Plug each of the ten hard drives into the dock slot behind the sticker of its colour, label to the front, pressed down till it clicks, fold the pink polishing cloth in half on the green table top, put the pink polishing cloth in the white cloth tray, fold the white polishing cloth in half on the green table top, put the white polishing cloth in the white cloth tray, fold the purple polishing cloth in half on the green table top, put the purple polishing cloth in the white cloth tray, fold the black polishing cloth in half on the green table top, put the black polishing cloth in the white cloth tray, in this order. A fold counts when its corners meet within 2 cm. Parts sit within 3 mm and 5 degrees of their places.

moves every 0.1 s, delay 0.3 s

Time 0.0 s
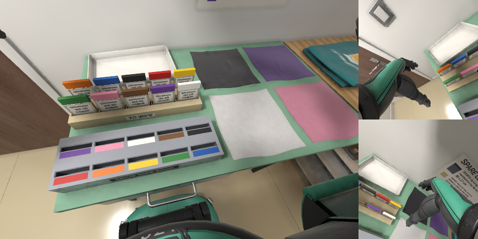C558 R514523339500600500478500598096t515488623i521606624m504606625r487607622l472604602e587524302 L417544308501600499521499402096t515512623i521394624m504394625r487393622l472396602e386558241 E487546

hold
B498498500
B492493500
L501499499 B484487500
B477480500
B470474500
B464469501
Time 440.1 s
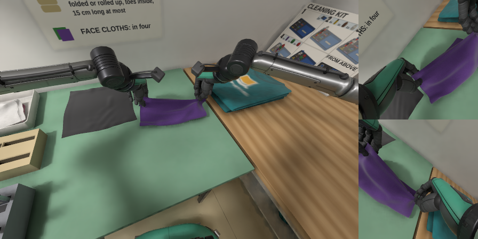C551 R526588346496600493466505594000t516547621i521558625m504555623r487553622l473554609e609542281 L475591340505600496493496400000t516454622i520440625m503442625r487448622l473446609e400534269 E490538

R501490497 L500493498
L500499498
L500499499
R500500500
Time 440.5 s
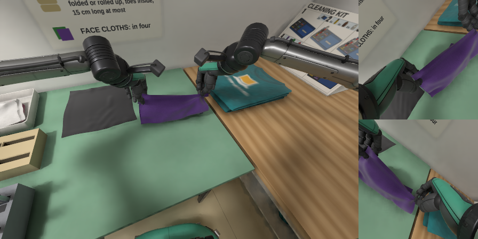C551 R527582344496600493466505594000t516547621i521558625m504555623r488553622l473554609e610539280 L476587338505600496493496400000t516454622i520440625m503442625r487448622l473446609e399532268 E490538

hold
hold
R500501501 L500501501
R499503503 L499503502
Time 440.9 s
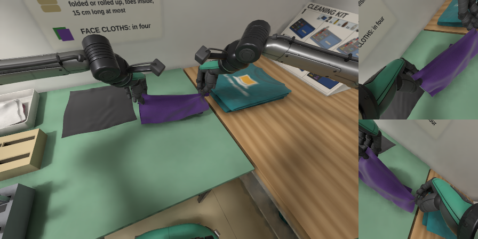C551 R527582344497600493466505594000t516547621i521558625m504555623r487553622l473554609e610539280 L476587338505600496493496400000t516454622i520440625m503442625r487448622l473446609e399532268 E490538

R498507507 L499506503
R497510510 L498508504
R497515513 L498512506
R496518515 L498514507
R496520515 L498515508
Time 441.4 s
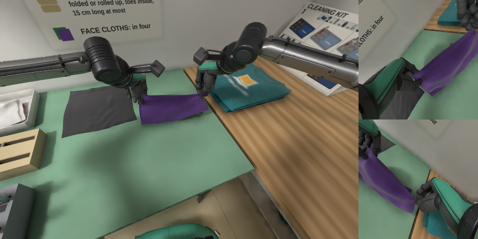C551 R526585347497600493466505594000t516547621i521558625m504555623r487553622l473554609e609540282 L475590339505600496493496400000t516454622i520440625m503442625r487448622l473446609e399533268 E490538

R496521514 L497514508
R497519510 L498513507
R498516507 L498510505
R499511504 L499507503
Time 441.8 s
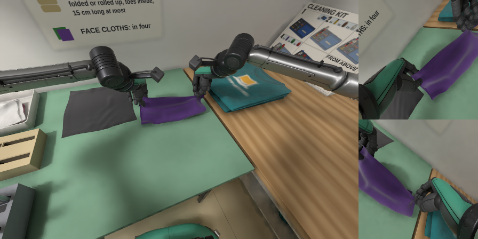C551 R524593353497600493466506594000t516547621i521558625m504555623r488553622l473554609e605543285 L475595342505600496493496400000t516455622i520440625m503442625r487448622l473446609e401536269 E490538

R499506502 L499504502
hold
R500501500
hold
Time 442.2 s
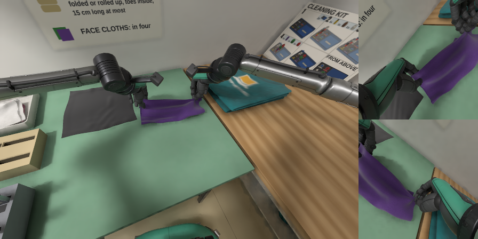C551 R524598355497600493466505594000t516547621i521558625m504555623r488553622l473554609e604545286 L474599344505600496493496400000t516455622i520440625m503442625r487448622l473446609e401537270 E490538

hold
hold
R501501499502501500500
R501504498504501501500
R502508497505500502500
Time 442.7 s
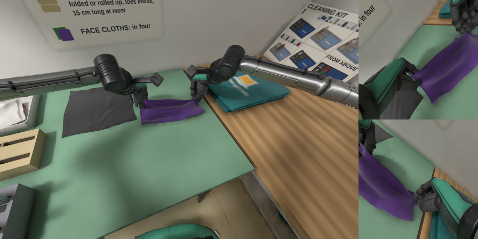C551 R524598355497600493466505594000t516547621i521558625m504555623r488553622l473554609e604545286 L474599344505600496493496400000t516455622i520440625m503442625r487448622l473446609e401538270 E490538

R502510496505500502500
R502510496504500501500
R501507497504500501500
R500503500t502512494i500487495m500498499r500502500l500502500
